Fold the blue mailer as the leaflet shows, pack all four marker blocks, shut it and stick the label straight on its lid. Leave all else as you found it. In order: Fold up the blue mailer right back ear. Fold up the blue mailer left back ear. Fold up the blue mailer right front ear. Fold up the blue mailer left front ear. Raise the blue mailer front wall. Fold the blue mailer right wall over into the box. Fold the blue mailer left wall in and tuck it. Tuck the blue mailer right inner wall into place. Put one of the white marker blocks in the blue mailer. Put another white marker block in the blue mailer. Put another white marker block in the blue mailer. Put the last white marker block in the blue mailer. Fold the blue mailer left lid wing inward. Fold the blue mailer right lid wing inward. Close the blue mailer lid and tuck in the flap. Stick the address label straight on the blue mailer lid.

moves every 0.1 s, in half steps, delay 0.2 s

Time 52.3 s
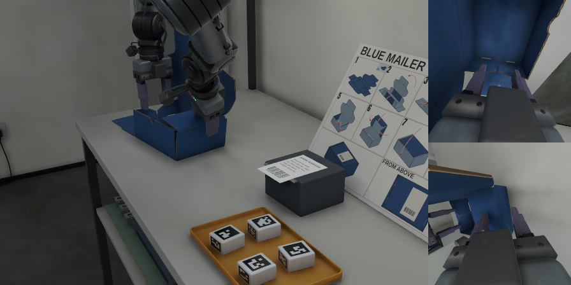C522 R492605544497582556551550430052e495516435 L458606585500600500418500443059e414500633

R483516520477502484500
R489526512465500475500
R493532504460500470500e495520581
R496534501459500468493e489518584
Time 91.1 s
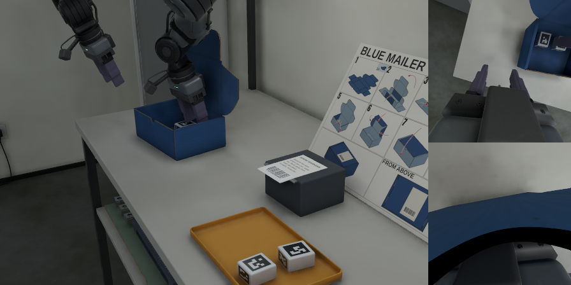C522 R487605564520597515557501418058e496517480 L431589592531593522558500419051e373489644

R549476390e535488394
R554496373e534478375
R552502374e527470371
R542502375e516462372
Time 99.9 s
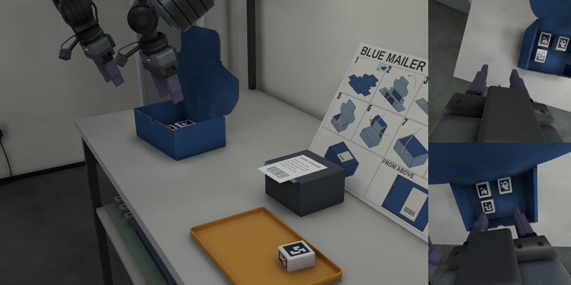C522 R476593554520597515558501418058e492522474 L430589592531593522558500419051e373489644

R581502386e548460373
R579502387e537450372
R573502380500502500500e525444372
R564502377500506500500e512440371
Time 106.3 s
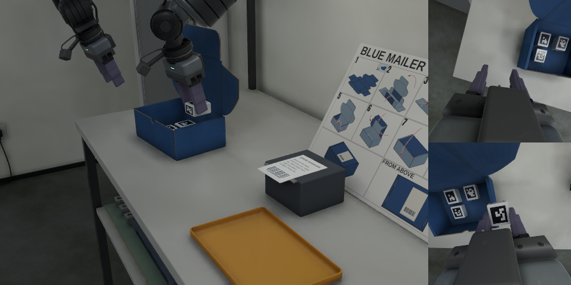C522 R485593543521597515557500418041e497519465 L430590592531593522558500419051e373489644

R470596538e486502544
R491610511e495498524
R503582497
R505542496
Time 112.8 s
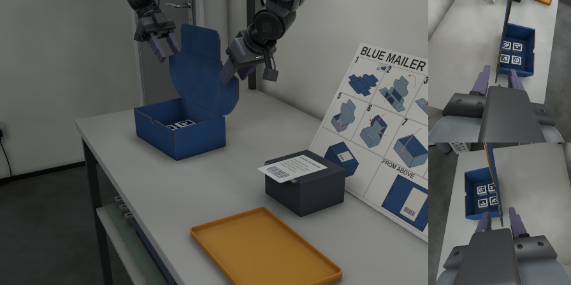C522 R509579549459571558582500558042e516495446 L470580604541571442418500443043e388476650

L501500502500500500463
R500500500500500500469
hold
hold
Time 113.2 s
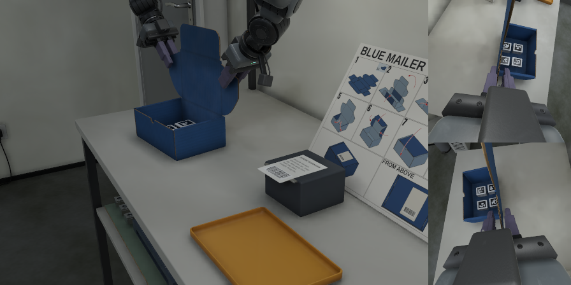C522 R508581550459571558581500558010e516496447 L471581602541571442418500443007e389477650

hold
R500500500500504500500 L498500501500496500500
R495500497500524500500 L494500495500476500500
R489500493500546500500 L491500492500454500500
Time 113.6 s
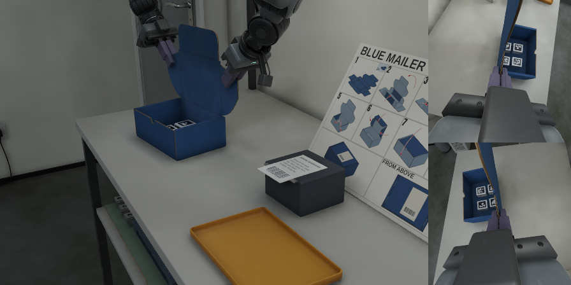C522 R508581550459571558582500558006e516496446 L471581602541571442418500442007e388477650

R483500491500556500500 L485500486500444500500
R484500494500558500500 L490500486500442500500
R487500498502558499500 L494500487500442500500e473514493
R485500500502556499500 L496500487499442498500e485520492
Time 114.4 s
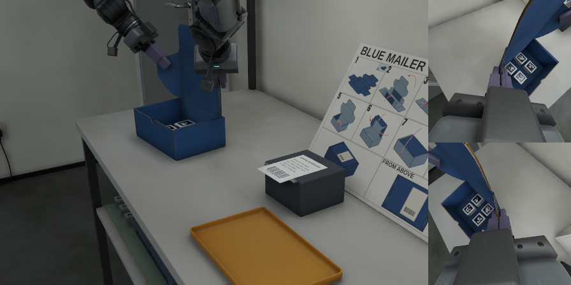C522 R502581548511571569599500484006e500508427 L467581597570571488483500402007e376485646

R484500511502558499500e459554537 L506500484499444498500
R484500511500556500500e460556554 L506500484500444500500
R487502512500554500500e466552575 L508500485502444499500
R489502512500552500500 L508500485502448499500
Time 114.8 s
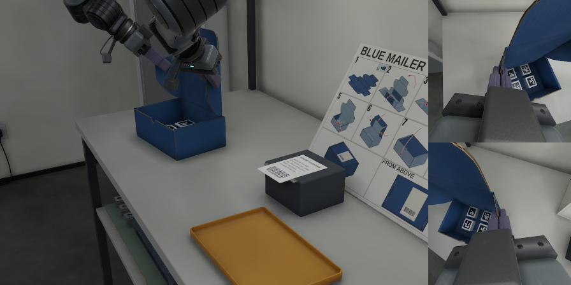C522 R499581550540571558583500444006e491519434 L468581594569571518525500403007e382500639

R491502511499544498500 L509500487500456500500e558580427
R495502510499534498500 L511500486499466498500e514582414
R497502509499524498500 L513498481499478498500e458588393
R498502507499518498500 L505500490500482500500e419584382
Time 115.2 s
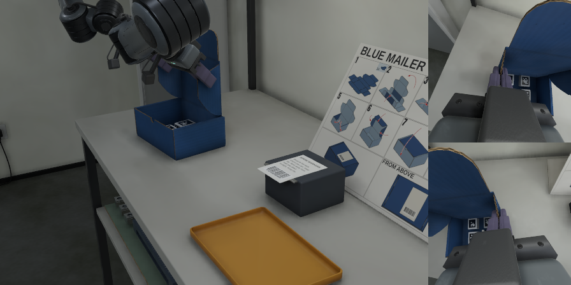C522 R497581551558571541557501418006e487526453 L469581591558571541558500419007e391518623

R497502505499514498500 L501500498502484499500e427564386
R493502506499512498500 L496502501504486499500e448542403
R483508499506508492500e437532500 L488508493505492490500e450522429
R473518485514502485500e414544463 L475516485509498483500e445508454
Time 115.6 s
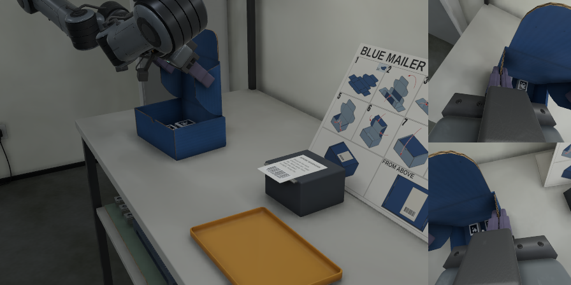C522 R496581552563571532545500411006e485527464 L470581590551571549569499428007e376532600

R464526475518498482500e430530454 L464524475513502480500e446502466
R470530476516498483500e444520460 L468530476510502478500e451500467
R473534479516498483500e449516467 L473532479508502479500e456500465
R473540481516498485500e450512473 L473538481508502479500e464500463
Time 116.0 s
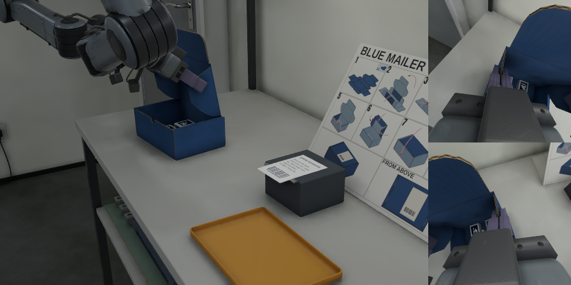C522 R491584549571559538544505410007e469535455 L464585587559559555570495429007e364533591

R480542481514494483500e455508474 L477540484511506480500e471498465
R484542482511490480500e460506476 L480540487516510483500e476498468
R489546484508488477500e461506487 L483542491519512486500e483502465
R492544486506488479500e462506497 L488540493517512489500e492504465
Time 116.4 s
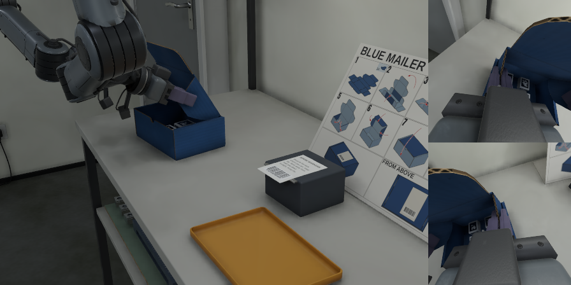C522 R485592545577544547548509413007e459537450 L459593583570544557566491426007e358533583

R496530493503492489500e477504499 L493526496510508493500
L499510498501502498500
hold
R502504499 L502500499
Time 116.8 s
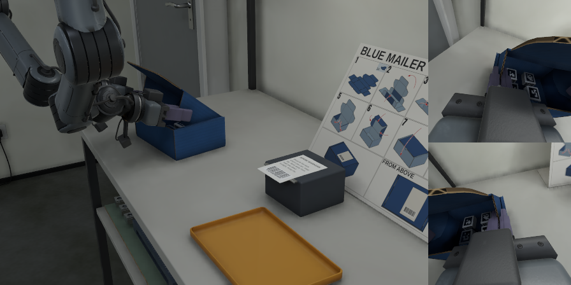C522 R483599543578532553555505417007e454538450 L456599582577531556560495420007e357534578

hold
R502504499500500500517
hold
hold
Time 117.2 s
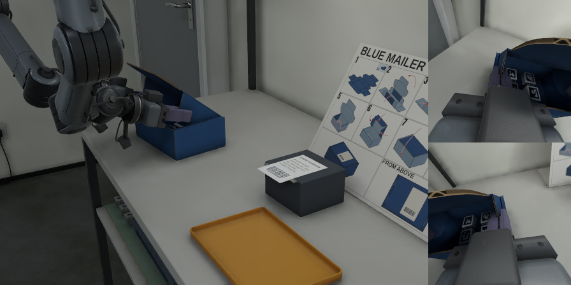C522 R483599543578532553555505416007e454538450 L456599582577531556561495421007e357534578

hold
hold
hold
R493496496
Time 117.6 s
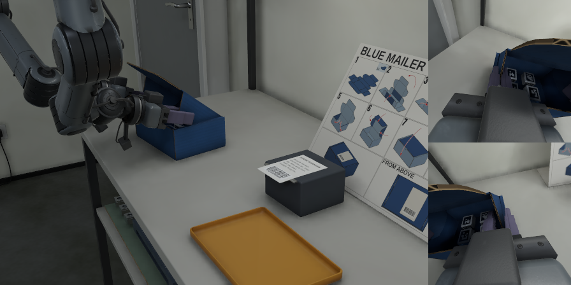C522 R484599543578532553555506416024e454538450 L456599582576532556561494421007e357533579

R472484481e475498472
R453474468e455496453
R447472461e447492449
R466474456500500500500e453488441
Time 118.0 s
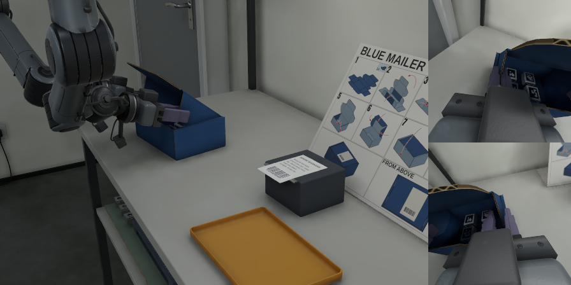C522 R478596539578533553555506417024e448537444 L456599582576532556561494421007e357533579

R515482439e486480423
R559490431496492501500
R582494453485470506500
R583496486476452511500
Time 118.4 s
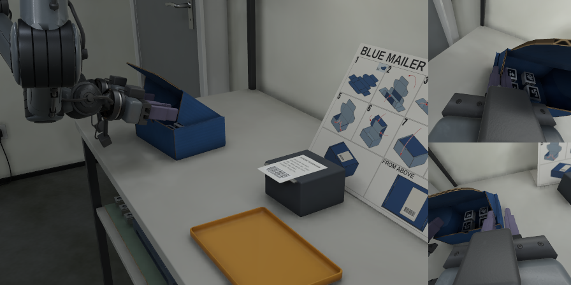C522 R479592527576534555557505418024e447533428 L456599582576532556561494421007e357534579

R574498510471442515500
R561502522469438515476
R555502523469438513500
R553504524469438513500
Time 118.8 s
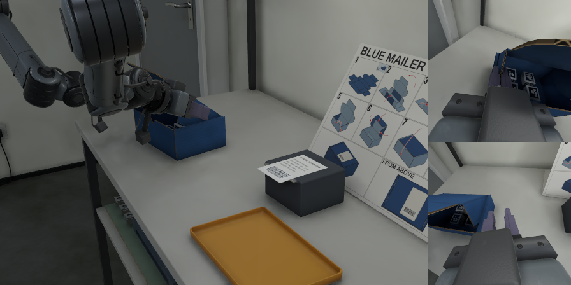C522 R496591527546553571585498447024e476517413 L456599581576532556561494421007e357533579

R552506526466438512500
R549506531464436506500e593458560
R543506541467436501500e586472587
R538508551468436497500
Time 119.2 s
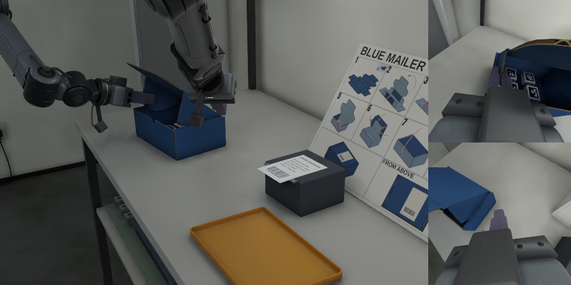C522 R507592533508573568600496492000e498505419 L456599581576532556561494421007e357533579

R535510554467434495500
R530510558469436494500
R512516569469444493500
R487522583471456492500
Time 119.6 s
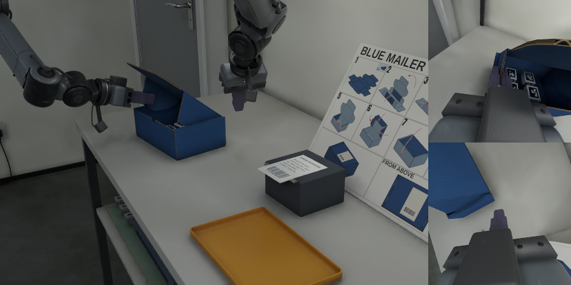C522 R515594544482586547592497540000e512501445 L456599581576532556561494421007e357533579

R459528587476478490500
R442532586482494489500
R434536582486500489500
R439534576486500489500
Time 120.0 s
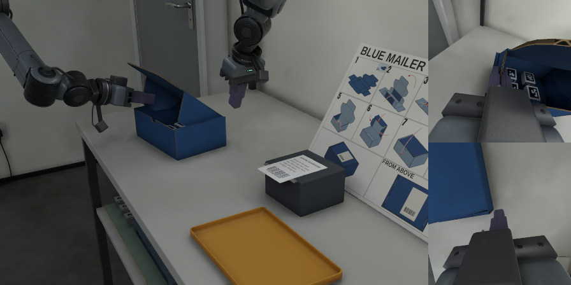C522 R508600562481594527581500558000e511502478 L456599582576532556561494421007e357533579

R457534546
R477534515
R489536497
R488534501
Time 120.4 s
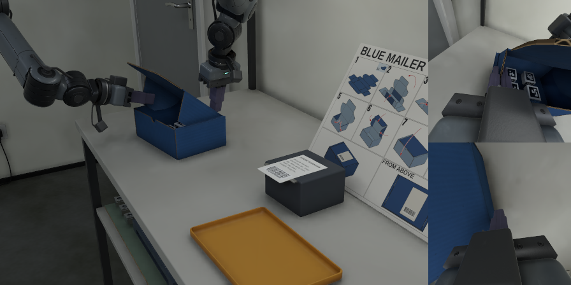C522 R498608573485597521581500558000e502505494 L456599582576532556561494421007e357533579

R487534504
R490532503 L498500501500500500512
R494518502
R496506499
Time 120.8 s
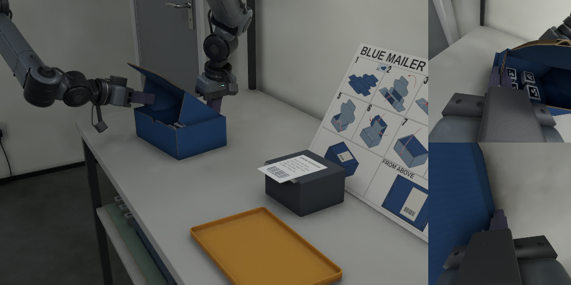C522 R496615573485597521581500558000e497508497 L456599582576532556561494421007e357533579

hold
hold
hold
R500504500 L494496493
R500510500 L470480476e466488483
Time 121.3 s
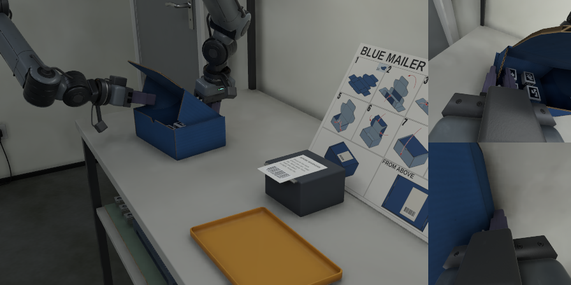C522 R495616573485597521581500558000e497508497 L456599582576532556561494421019e357533579

R499516498 L445464456499502502500e432474468
R495516497 L431460443497512505500e418464484
L437460441497524509481
R500506500 L458460442495544518500
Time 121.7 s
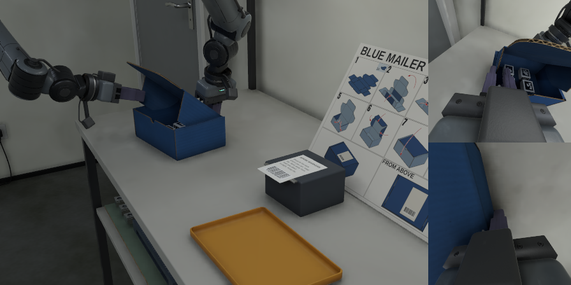C522 R495617573484597520581501558000e495508499 L446593573578535553558494419019e345528575

L477462442491562526500
L484464446490568530500
L490466447490570530500
L501470446488572531500
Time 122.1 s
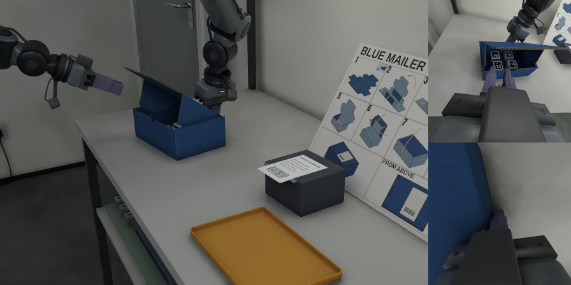C522 R495618573484597520581501558000e495509499 L439584561584552516521497402010e335516598

L508474450490568528500
L514480463492554523500
L517486472493542519500
L518490476494536516500
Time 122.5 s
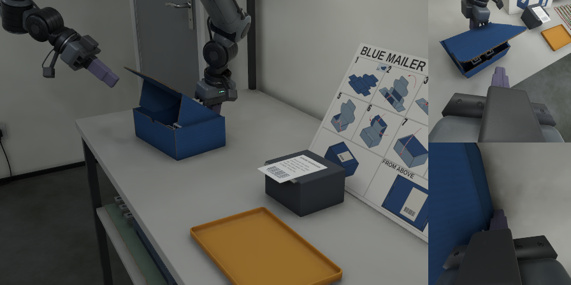C522 R495618574485597520581501558000e495509499 L441578550570567475475489404000e343506621

L518490478494536516500
L521490479494536516500
L522490481494534516500e577510527
L522490481495534518500
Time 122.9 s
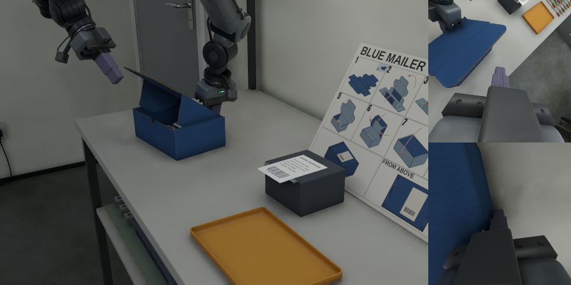C522 R495618574485597520581501558000e495509499 L444575545552573455452481414000e354505628

L523488479495538518500
L528484473494548521500
L531480472493554525500
L525484484496538520500
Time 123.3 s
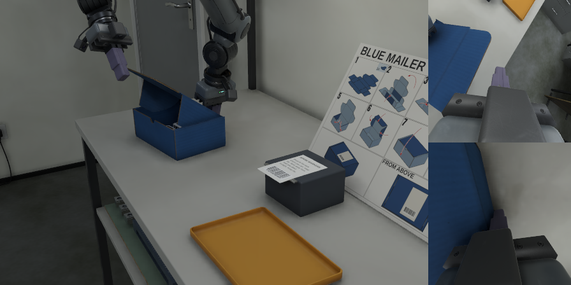C522 R495618574485597520581501558000e495508499 L449572539526576440431470434000e375510631

L511494495
hold
hold
hold
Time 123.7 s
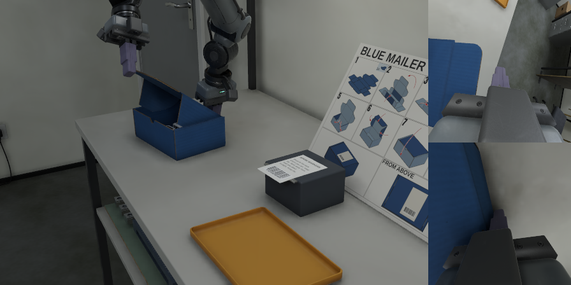C522 R495618573485597520581501558000e495508499 L451570537508576435424463446000e390512629

hold
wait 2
L500498500
hold
L500500500
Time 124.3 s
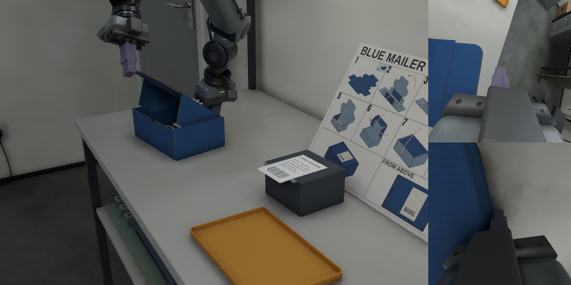C522 R495618573485597520581501558000e495509499 L452570537508576436424463446000e390512629

hold
L506506505
L517516516
L521524521
L515528516
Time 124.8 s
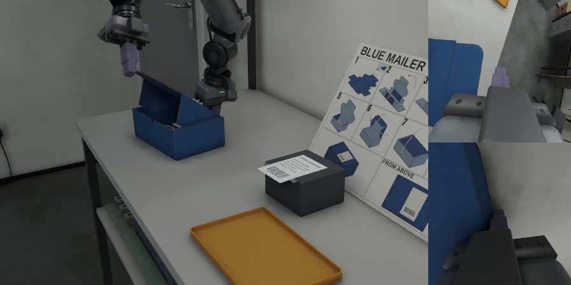C522 R495618573485597520581501558000e495509499 L453571538508576436424463446000e391512629

L508530506
L502532501
L504536501
L504536501
